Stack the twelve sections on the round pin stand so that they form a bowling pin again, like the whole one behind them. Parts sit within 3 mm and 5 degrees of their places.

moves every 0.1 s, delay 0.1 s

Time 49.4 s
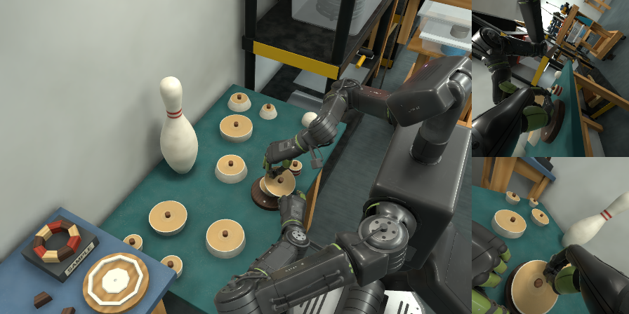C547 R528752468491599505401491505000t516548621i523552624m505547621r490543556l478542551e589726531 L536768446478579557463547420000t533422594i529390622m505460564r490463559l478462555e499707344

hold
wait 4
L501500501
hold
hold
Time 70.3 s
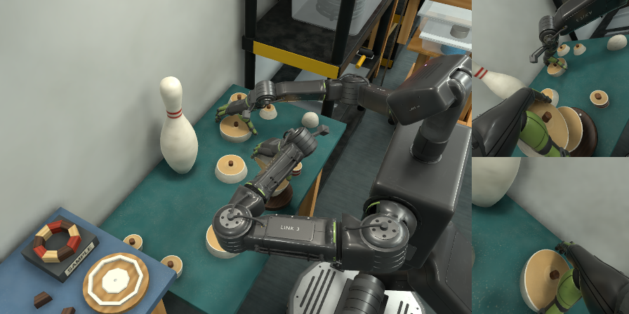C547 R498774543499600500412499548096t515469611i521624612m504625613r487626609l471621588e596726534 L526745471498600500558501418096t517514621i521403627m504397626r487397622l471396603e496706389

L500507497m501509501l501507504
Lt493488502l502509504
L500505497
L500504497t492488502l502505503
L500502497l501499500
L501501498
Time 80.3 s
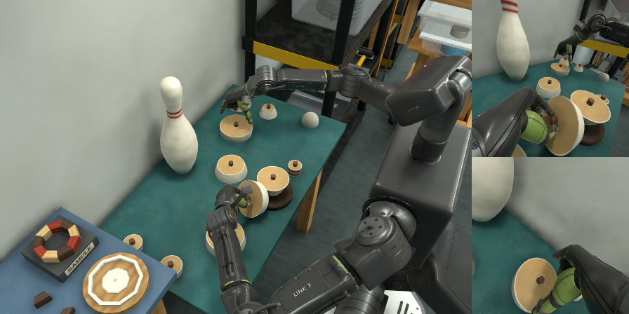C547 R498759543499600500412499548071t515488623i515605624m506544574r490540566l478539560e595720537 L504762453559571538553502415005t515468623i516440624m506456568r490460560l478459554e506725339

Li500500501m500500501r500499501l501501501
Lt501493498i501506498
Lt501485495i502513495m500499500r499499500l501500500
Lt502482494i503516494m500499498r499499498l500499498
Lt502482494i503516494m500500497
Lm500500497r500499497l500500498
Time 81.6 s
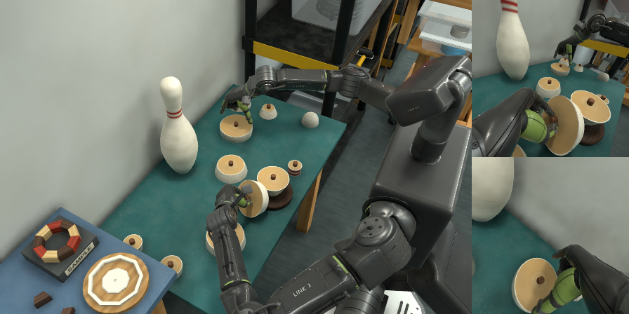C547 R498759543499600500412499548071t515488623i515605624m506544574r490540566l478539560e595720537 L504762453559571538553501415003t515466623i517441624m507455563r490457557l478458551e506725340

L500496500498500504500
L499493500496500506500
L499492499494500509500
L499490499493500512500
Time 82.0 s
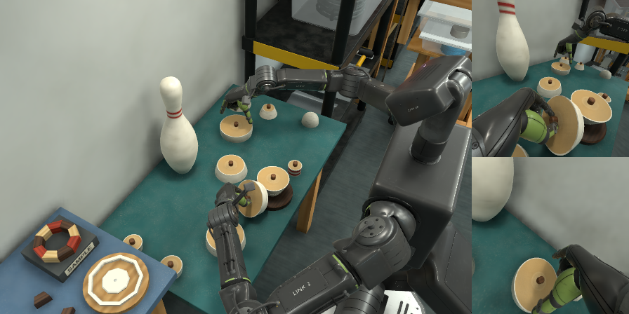C547 R498759543499600500412499548071t515488623i515605624m506544574r490540566l478539560e595720537 L504761453555576535553501415003t515466623i517441624m507455563r490457557l478458551e505723340

L499489498492500513500
L499489499491500514500e492486508
L499491500490500514500
L500492500490500514500t503482494i502517494r500500499
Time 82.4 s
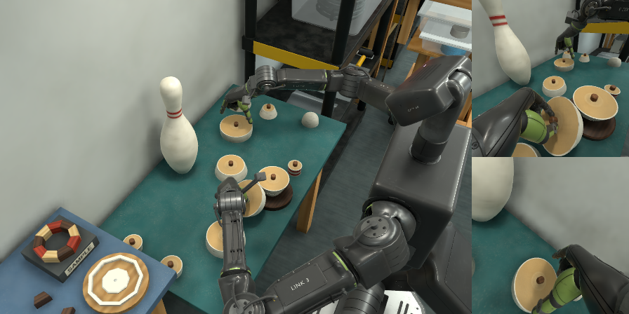C547 R498759543499600500412499548071t515488623i515605624m506544574r490540566l478539560e595720537 L502758452538589526553502415002t515465623i517441624m507455563r490457557l478458551e502717342

L501494499490500514500t501489496
L501495500490500515500
L501500500503500496500t499504503i499496503m499501511r500503510l501503508
Lt500503503
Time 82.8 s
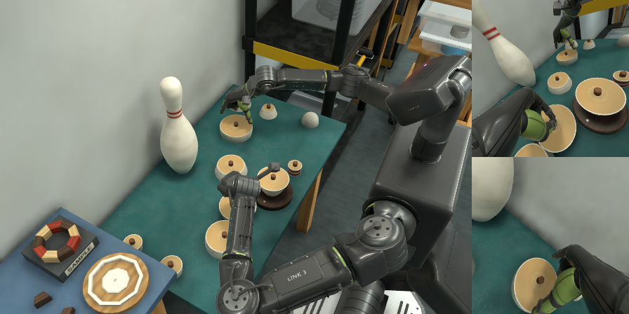C547 R498759543499600500412499548071t515488623i515605624m506544574r490540566l478539560e595720537 L501756452517598512553501415000t515458622i517448622m507455563r490457556l478458551e499714348

Lt500501502i499497502
Lt500497501i500502501m500500503
Lt500496500i500504500l500500501
hold
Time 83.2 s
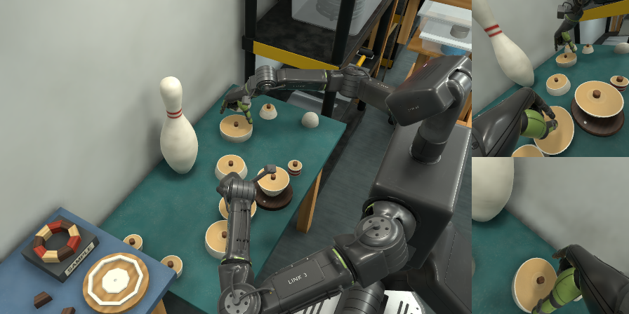C547 R498759543499600500412499548071t515488623i515605624m506544574r490540566l478539560e595720537 L502756452527595518553501415000t515460624i516445626m506456574r490460566l479461559e500715345

Lt500506502i500492502m500499504
Lt500522503i500474503m499492528
Lt501536502i502459501m498466547
Lt501540499i504459497m500442544
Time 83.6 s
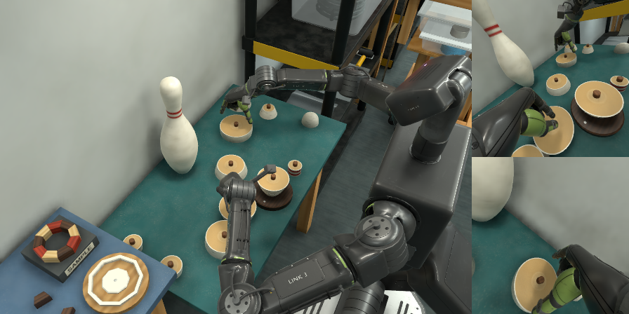C547 R498759543499600500412499548071t515488623i515605624m506544574r490540566l478539560e595720537 L502756452527595518553501415004t515465626i516437628m506456582r490460566l479461560e500715345

Lt501531496i505477497m500446523
Lt500521496i503489498m501468505
Li504494498m501488499
hold
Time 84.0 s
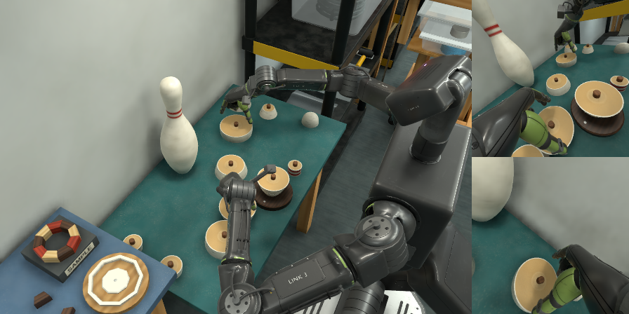C547 R498759543499600500412499548071t515488623i515605624m506544574r490540566l478539560e595720537 L502756452527595518553501415093t516506625i521399626m505398626r490460566l479461560e500715345

Lm501498500
hold
Lt500501500
hold
L500499499499500501500t500487501i501506500m500508500
L499500499498500502500t500488502i501510500m500512500
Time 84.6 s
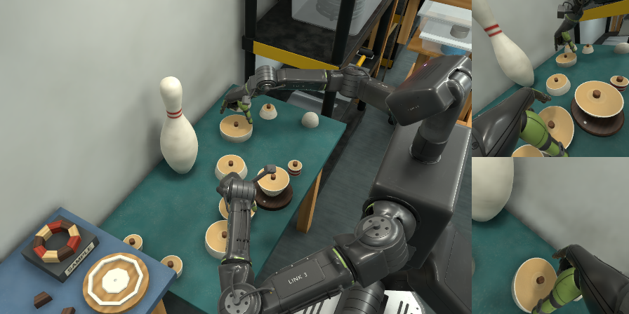C547 R498759543499600500412499548071t515488623i515605624m506544574r490540566l478539560e595720537 L502756452527595518553501415096t515513623i523398626m506394625r490460566l479461560e500715345

L498501500497499504500t500486501m500511500
L496502500495498508500i500509500m500512500
L495503501493498510500t500496499i500511500m500512500
L495505501492497511500t500491500i500511500m500512500
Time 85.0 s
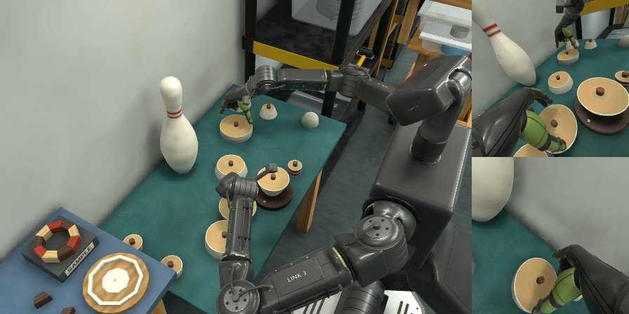C547 R498759543499600500412499548071t515488623i515605624m506544574r490540566l478539560e595720537 L500757452520597513554500416075t515497625i524409626m506407626r490460566l479461560e499715348

L496508501492497512500t500489500i500510500m500512500
L498509501493498510500i500511500m500512500
L499508501495499507500t500492500i500506500m500507500
L500507500497499504500t500491500i500506500m500505500
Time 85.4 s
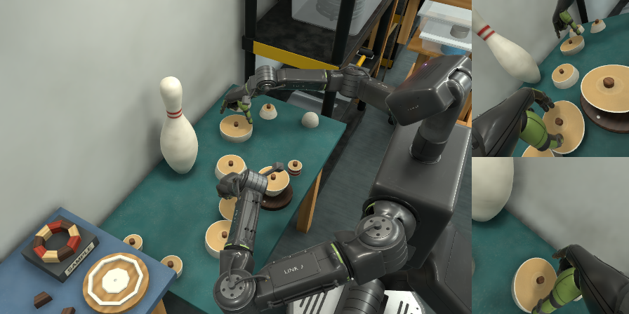C547 R498759543499600500412499548071t515488623i515605624m506544574r490540566l478539560e595720537 L498761452504600502557500418050t515487625i524423626m506423626r490460566l479461560e498716354

L501506499t500498499i500503499m500502499
L501505498t500500499m500502500
Lt500498499i500503499m500502499
L500500499t500488498i499506499m500505499r500499498l500499498
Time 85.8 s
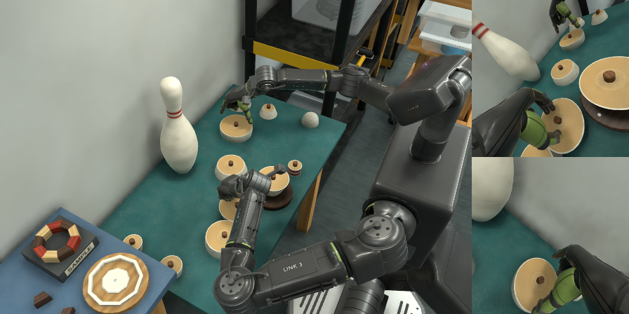C547 R498759543499600500412499548071t515488623i515605624m506544574r490540566l478539560e595720537 L497764452500600500558500419039t515482624i524429625m506427625r490460566l479461560e498717356

Lt500496500i500500501m500501500r500499500l500499500
Lt500494500i500502500m500503500r500500499l500500499
Lt500503501i500497501m500498501r500500501l500501501
L501499500i500501500m500499500
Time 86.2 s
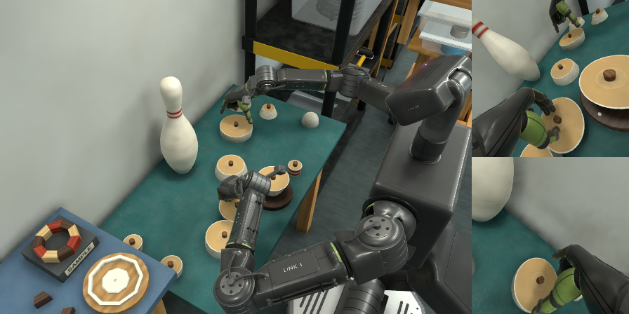C547 R498759543499600500412499548071t515488623i515605624m506544574r490540566l478539560e595720537 L497764452500600500558500418029t515475624i524431625m506431625r490460565l479461559e498717355

L502500501t500496500i500503500m500502500r501500500
L503502502t500499500i500501500m500501500r500500501
L502504502t500491499i500504499m500504499r500500499l500499499
L501504502t500499500i500501500m500501500r499500500l500499500
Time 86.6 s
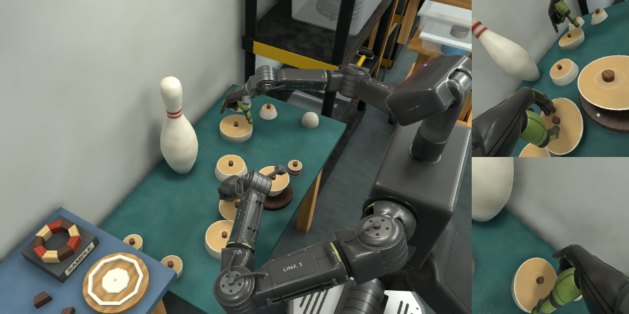C547 R498759543499600500412499548071t515488623i515605624m506544574r490540566l478539560e595720537 L498765452500600500558500419027t515474624i524433625m506431625r490460566l479461559e498718356

L500504501t500493499i500504499m500503499r500500499l500499499
L500504500t500504501i500498501m500499501r500500501l500500501
Lm500499501
L501501499
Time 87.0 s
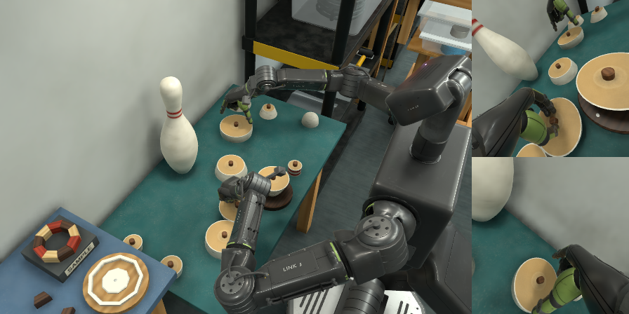C547 R498759543499600500412499548071t515488623i515605624m506544574r490540566l478539560e595720537 L498767453500600500558500418023t515471624i524434625m506433625r490460566l478461559e498719357

Li500499500
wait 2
Lt500491500i498504500m498504501
Lt500493501
Lm498504501
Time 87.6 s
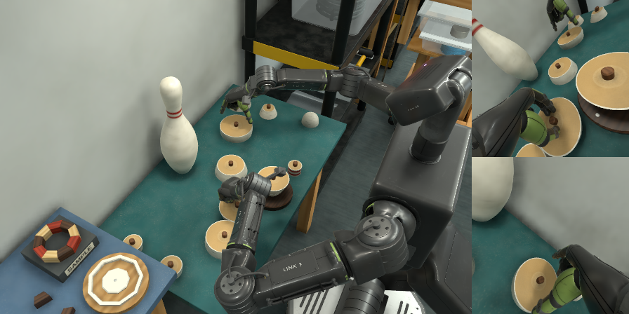C547 R498759543499600500412499548071t515488623i515605624m506544574r490540566l478539560e595720537 L498768453500600500558500418026t515473625i523433626m506432626r490460566l478461560e498719357

Lt500497500m498505500
Lm498505500
Lm499505500
Lm500504500
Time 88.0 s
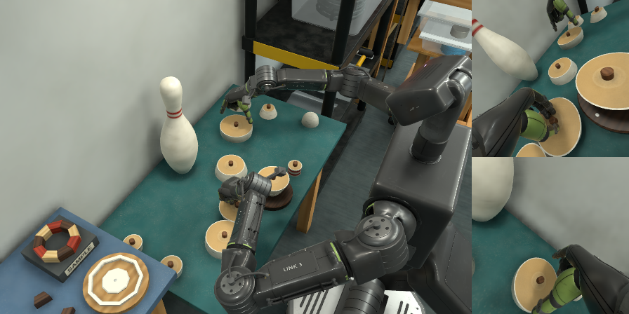C547 R498759543499600500412499548071t515488623i515605624m506544574r490540566l478539560e595720537 L498767453500600500558500418016t515468625i522437626m503439626r490460566l478461560e498719357

hold
Lm500500501
Lt499499500m500498501
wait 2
L500500499t500497499i502505500m504506499
hold
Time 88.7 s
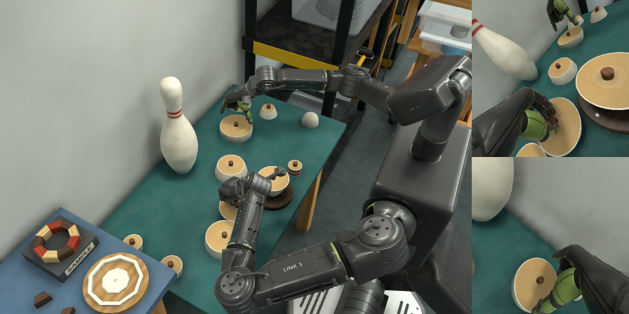C547 R498759543499600500412499548071t515488623i515605624m506544574r490540566l478539560e595720537 L498767453500600500558500418014t515468625i522437626m503442626r490460566l478461560e498719357

L501500499i502505500
Li500506500m500500499
Li500506500
Li500506500
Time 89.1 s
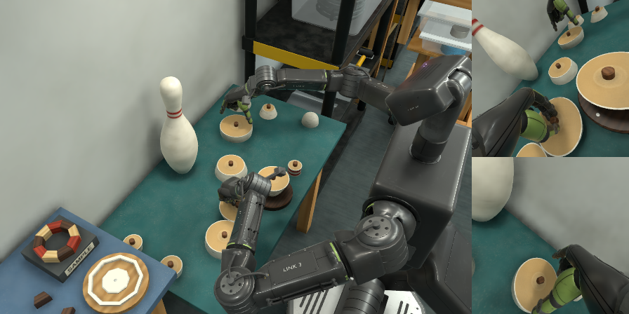C547 R498759543499600500412499548071t515488623i515605624m506544574r490540566l478539560e595720537 L498767453500600500558500419010t516468625i524442626m507444626r490460566l478461560e498719356

Lt500494498i499502498m500505498
Lt500489497i499504498m500508497r500500498l501500498
Lt501484495i498506497m499510496r500500497
L500499499l501500497
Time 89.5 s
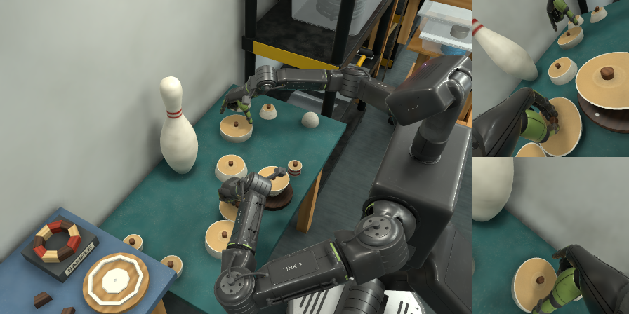C547 R498759543499600500412499548071t515488623i515605624m506544574r490540566l478539560e595720537 L498767453500600500558500419009t515468625i524444626m506444626r490460566l479461559e498719356

Lr500500497l501500497
Lr500500497
Lm500507497l500500498
Lr500500497l500500498
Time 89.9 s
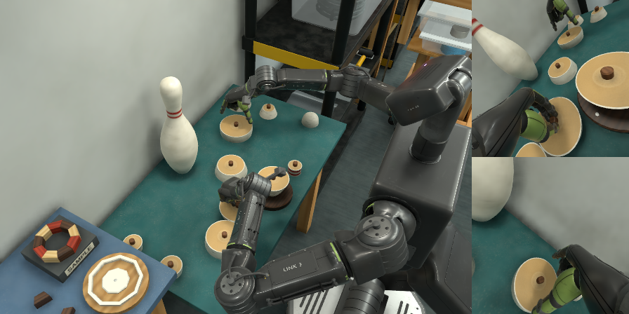C547 R498759543499600500412499548071t515488623i515605624m506544574r490540566l478539560e595720537 L498768453500600500558500418007t516467625i524444626m505445626r490460562l479461556e498719356

hold
Li498507497r500499497l500499498
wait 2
L501498499r500499498l500499498
L501497499
L501496499
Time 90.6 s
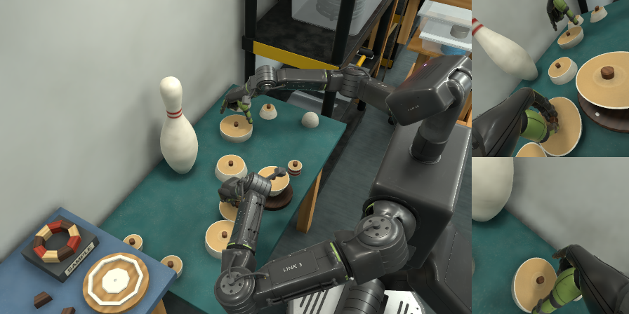C547 R498759543499600500412499548071t515488623i515605624m506544574r490540566l478539560e595720537 L498768453500600500558500419007t516467625i524444625m505445626r490459558l479459552e498719356

L501495500t500486496r499499499l500499499
L501495500
L501496500
L501496499
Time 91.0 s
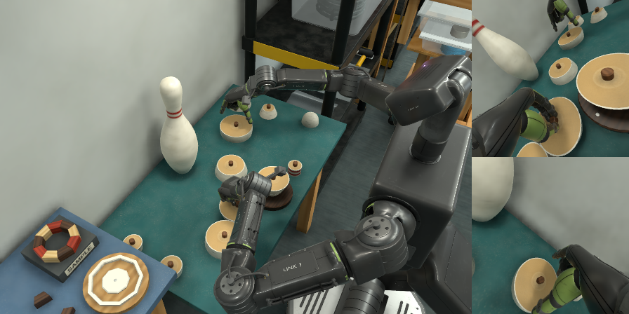C547 R498759543499600500412499548071t515488623i515605624m506544574r490540566l478539560e595720537 L498766453500600500558500419007t516467625i524444625m505445626r490458556l478458551e498719356

hold
L500497499
Le499496500
hold
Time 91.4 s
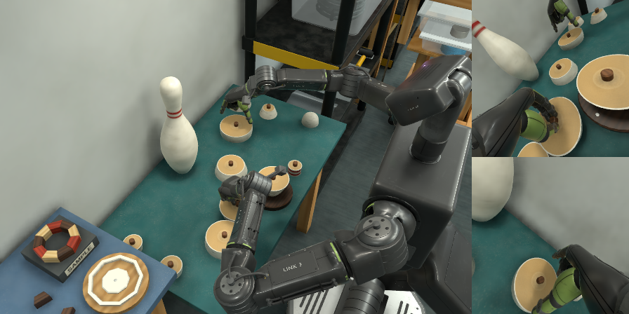C547 R498759543499600500412499548071t515488623i515605624m506544574r490540566l478539560e595720537 L498766452500600500558500418007t516467625i524444625m505445626r490458556l478458551e498718356

hold
hold
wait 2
L501496499
L501492500
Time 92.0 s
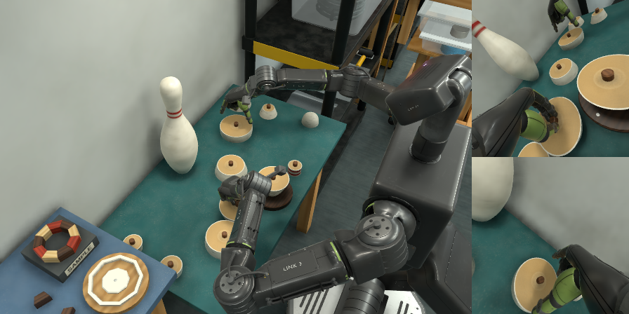C547 R498759543499600500412499548071t515488623i515605624m506544574r490540566l478539560e595720537 L498766452500600500558500419007t516467625i524444625m505445626r490458556l478458551e498717356

L501486500
L502481501
L501475500
L500469500
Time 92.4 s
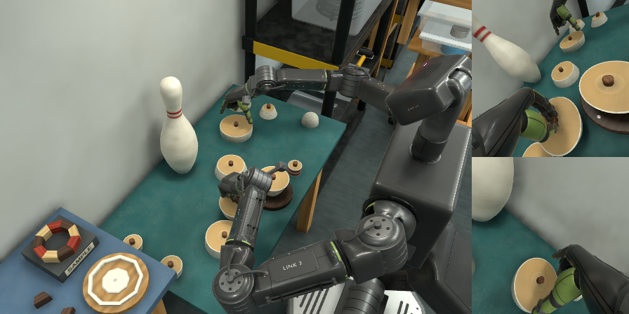C547 R498759543499600500412499548071t515488623i515605624m506544574r490540566l478539560e595720537 L498761453500600500558500419007t516467625i524444625m505445626r490458556l478458551e497715357

L500466499
L503466500
L509468505e495482511
L515473510
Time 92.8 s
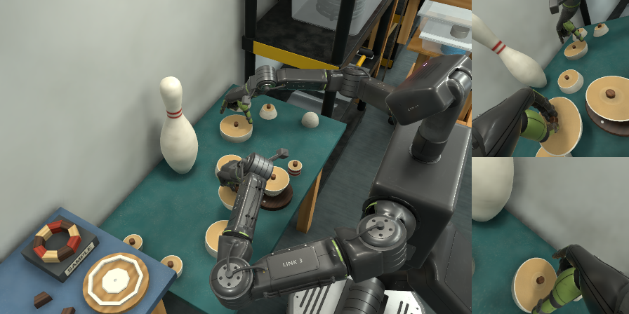C547 R498759543499600500412499548071t515488623i515605624m506544574r490540566l478539560e595720537 L498747453500600500558500419007t515467625i524444625m505445626r490458556l478458551e495709358

L522482514t499486495r500499500
L527492516
L529497517
L528499517
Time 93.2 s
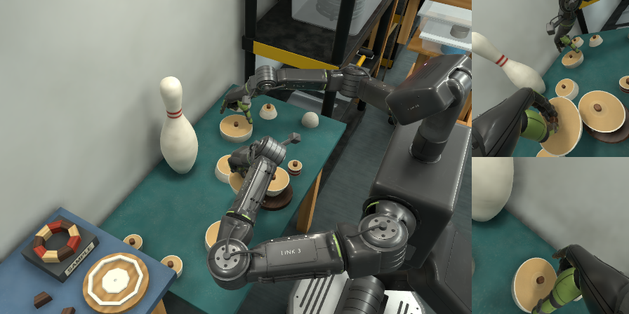C547 R498759543499600500412499548071t515488623i515605624m506544574r490540566l478539560e595719537 L507739459500600500558500418007t515466625i523444625m505445626r490457556l478458551e494705367

L526499516
L525498515
L522499513
L519501511e502498521
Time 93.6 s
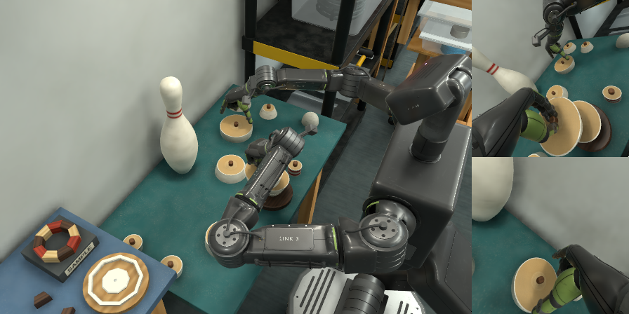C547 R498759543499600500412499548071t515488623i515605624m506544574r490540566l478539560e595719537 L519739466500600500558500419007t515466624i523444625m505445626r490457556l478458551e494705381

L514504508
L509504505
L504503502
L502502500
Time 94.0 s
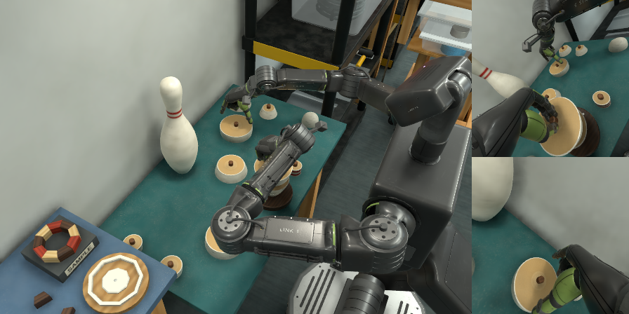C547 R498759543499600500412499548071t515488623i515605624m506544574r490540566l478539560e595720537 L525741470500600500558500419007t515466624i523444625m505445626r490457556l478458551e495706388

L501500499
hold
L500499498
hold
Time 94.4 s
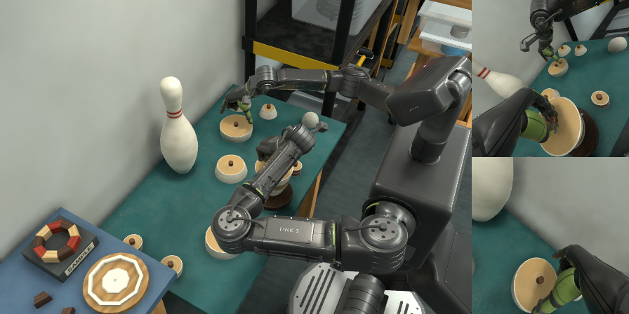C547 R498759543499600500412499548071t515488623i515605624m506544574r490540566l478539560e595720537 L526742470500600500558500419007t515466624i523444625m505445626r490457556l478458551e496706388

hold
hold
L500499499
L500500499
L500501499m500508496
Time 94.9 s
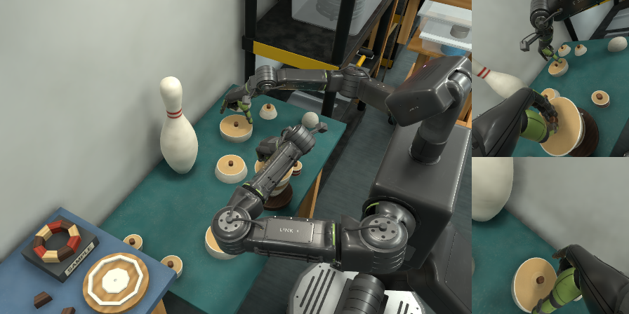C547 R498759543499600500412499548071t515488623i515605624m506544574r490540566l478539560e595720537 L526743470500600500558500418007t515466624i523444625m505445626r490457556l478458551e496707388

L500501498
L500501498
L501501498
L501501499
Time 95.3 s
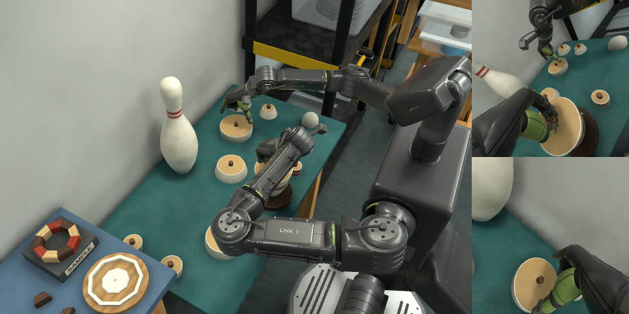C547 R498759543499600500412499548071t515488623i515605624m506544574r490540566l478539560e595720537 L525744470500600500558500418007t515467624i523444625m505445626r490457556l478458551e496707387

L500501499
L500501498
L500501498
L501502499
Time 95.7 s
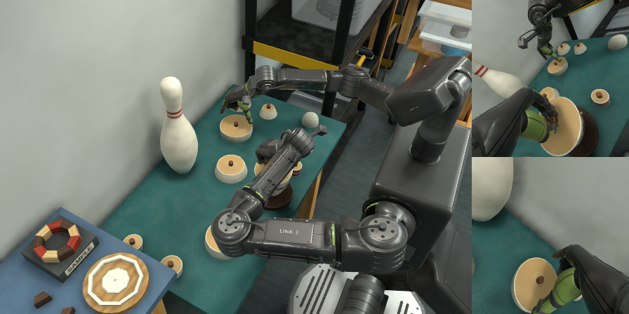C547 R498759543499600500412499548071t515488623i515605624m506544574r490540566l478539560e595720537 L525745470500600500558500418007t515467624i523444625m505445626r490457556l478458551e496708387

L501503500
L501502499
L501501499
hold
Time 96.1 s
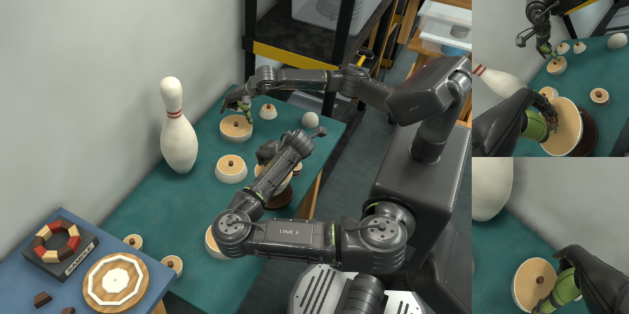C547 R498759543499600500412499548071t515488623i515605624m506544574r490540566l478539560e595720537 L526747470500600500558500419007t515467624i523444625m505445626r490457556l478458551e496709387

L500500499t501486496i498508497
L500500498
hold
hold
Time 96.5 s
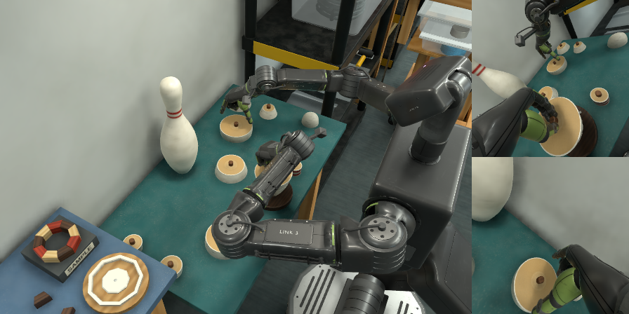C547 R498759543499600500412499548071t515488623i515605624m506544574r490540566l478539560e595720537 L526747470500600500558500418007t515467625i523444625m505445626r490457556l478458551e496709387

L501500498
hold
L500500498
L500498499
hold
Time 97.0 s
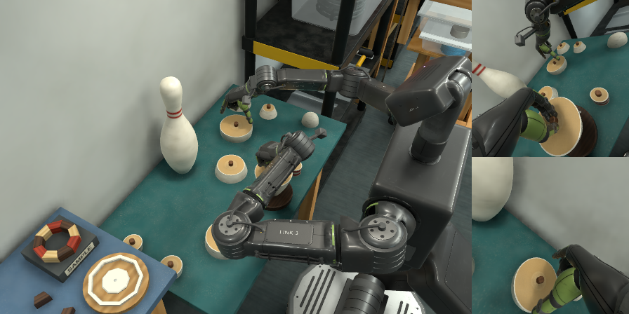C547 R498759543499600500412499548071t515488623i515605624m506544574r490540566l478539560e595720537 L526747470500600500558500418007t515467625i523444625m505445626r490457556l478458551e496710387

hold
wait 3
Rm500500501
Ri502501500m500501512
Ri505501500m499509532
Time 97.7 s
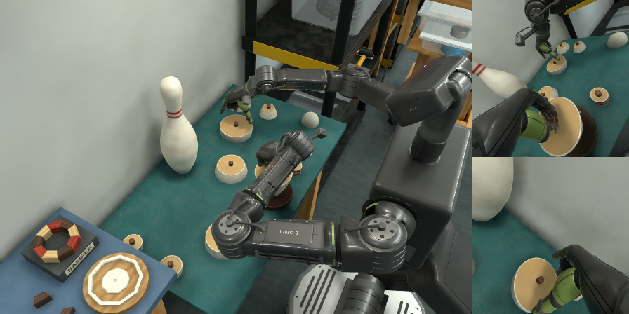C547 R498759543499600500412499548071t515488623i515605624m506544574r490540566l478539560e595720537 L526747470500600500558500418007t515467625i523444625m505445626r490457556l478458551e496710387

Ri507501500m499538546
Ri506500500m500559538
Rm501553519
Rm501527502
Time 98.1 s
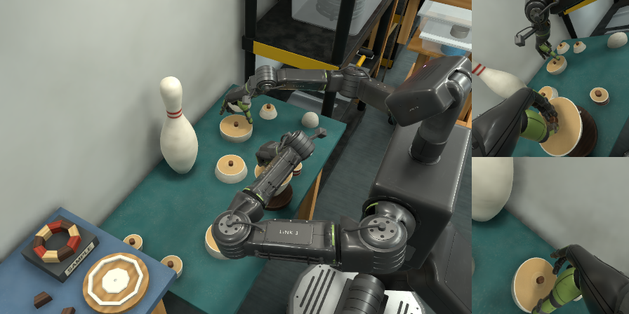C547 R498759543499600500412499548087t515488623i522603625m505576622r490540566l478539560e595720537 L526747470500600500558500418007t515467625i523444625m505445626r490457556l478458551e496710387

Ri501504499m501510499
hold
Rt500511502i501491500m500488501 L501499499t500493498i499504499m500504498
Rt500511501m500487500 Lt500500501i500501500m500501500
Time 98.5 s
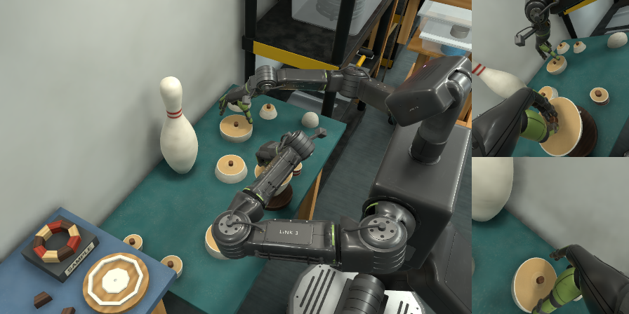C547 R498759543499600500412499548096t515488623i523604625m506605625r490540566l478539560e595720537 L526747470500600500558500418007t515467625i523444625m505445626r490457556l478458551e496710387

Rt500514501i500489500m500488500 Lt500502500i500498500m500498500
Rt500510500i500491500m500489500 Lt500504500i500496500m500496500
Rt500511500i500489500m500488500 Lt500509499i500489499m500486499r500501502l500501501
Rt500512500i500489500m500488500 Lt500512499i500484499m500482499r500500504l501503503
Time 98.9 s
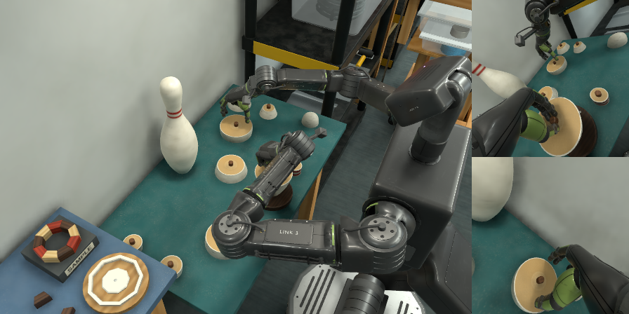C547 R498759543499600500412499548073t515503625i524591626m506590625r490540566l478539560e595720537 L526747470500600500558500419012t515469625i523442626m505443626r490457556l478458551e496710387

Rt500511500i500490500m500488500 Lt500507500i500489500m501487500r500501505l500501504
Rt500510500i500489500m500490500 Lt500502500m501495500r500501503l500501503
Rt500509500i500495500m500495500 Lm501501500r500503504l500501506
Rt500502500i500495500m500496500 Lr500502504
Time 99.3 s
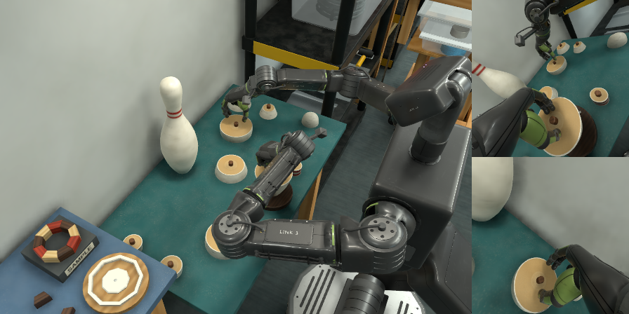C547 R498759543499600500412499548045t515516625i524577626m506575626r490540566l478539560e595720537 L526747470500600500558500418036t515479625i523428625m506427625r490458561l478460554e496710387

Rt500503500 Lm500501500
Rt500502499i500497499m500498499 Lr500500502
Rt500510498i499494499m500495499r500501498l501501498 Lr500500502l501500501
Rt500502500i500499500m501500500r500501500l501501500
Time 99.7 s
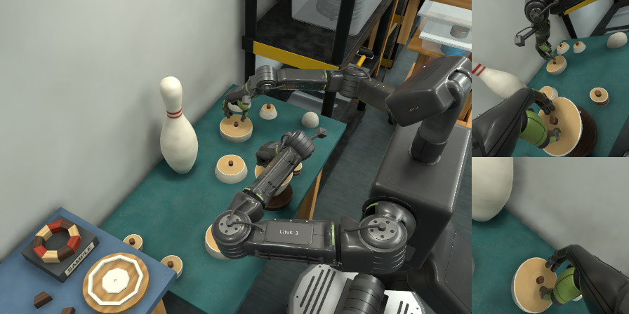C547 R498759543499600500412499548036t515520625i524572626m506571625r490540566l478539560e595720537 L526747470500600500558500418035t515478625i523428625m506429625r490460565l478461559e496710387

Ri500501500m500501500 L500498498
R501499499r500500501l500500501 L500495498
Rm500501500 L498490496
L493486491
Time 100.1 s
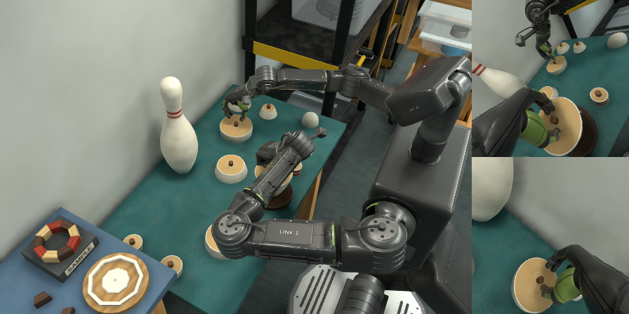C547 R498759543499600500412499548033t515523624i524571625m506571625r490541566l479539560e595720537 L526747470500600500558500419035t515478625i523428625m506429625r490460566l479461560e496709387

R501500499 L486486481500499500500
R501501499 L479489472500497500500
R501501499 L475494466500496500500
R500501499 L473498464500495500500
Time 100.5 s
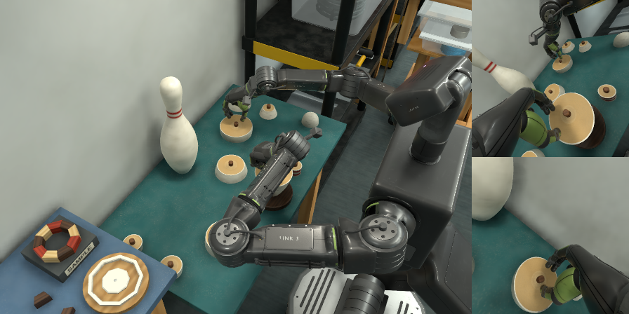C547 R499760543499600500412499548033t515523625i524571625m507571625r490541566l479539560e596720537 L520741463500600500560500420035t515478625i523428625m506429625r490460566l479461560e494707378

R500502499 L472500464500495500500
R501502498 L471499465500495500500e506495455
R501502498 L471499465500494500500
R501501499 L471500465500494500500
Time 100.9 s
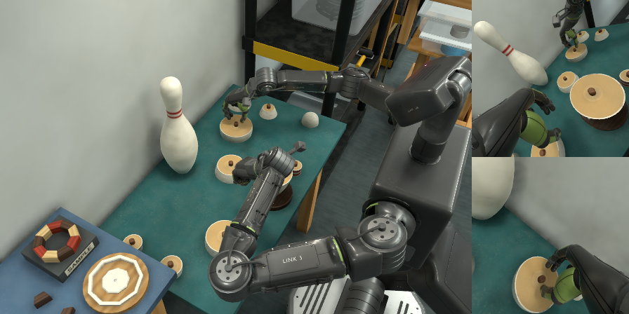C547 R499761543499600500412499548033t515523625i524571625m507571625r490541566l479539560e596721537 L507741447500600500566500424035t515478625i523428625m506429625r490460566l479461560e495706357

R501502499 L472505465499495500500
R500501500 L474510466499495500500
R500502500 L479518471500495500500
L484526479500495501500
